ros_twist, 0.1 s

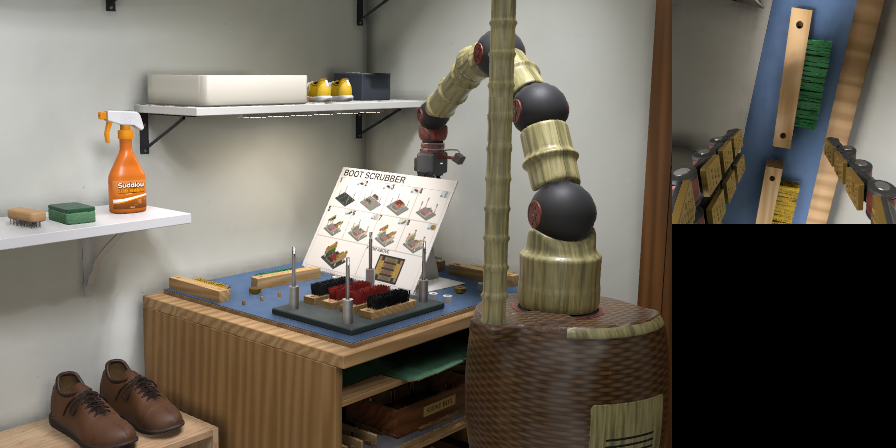R 711 -86 150, -3 2 -100, 57 -82 -3, 81. Base. Camera -1406 1107 541, 91 -39 -17, -40 -92 1

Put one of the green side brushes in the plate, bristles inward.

twist: {linear: {x: 0.089, y: 0.004, z: -0.159}, angular: {x: -0.04, y: -0.03, z: -0.48}}
gripper: {position: 0.081}
cmd_vel: {linear: {x: 0.000, y: 0.000}, angular: {z: 0.00}}
